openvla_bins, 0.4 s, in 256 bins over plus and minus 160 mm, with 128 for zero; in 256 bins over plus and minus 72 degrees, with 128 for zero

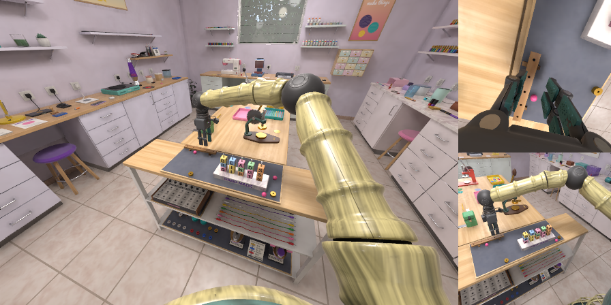R -139 -70 895, 0 82 57, -33 54 -77, 39. Base. Head -12 36. Camera 578, 0 -81 -59

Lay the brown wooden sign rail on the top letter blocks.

112 135 151 128 128 128 90 128 128 128 128 128
